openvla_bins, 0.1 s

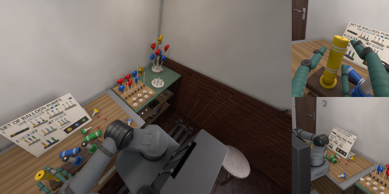R -543 429 544, -92 -31 23, 21 -90 -38, 82. Base. Camera 846, 0 -63 -78

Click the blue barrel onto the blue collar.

139 125 123 124 136 128 153 128 128 128
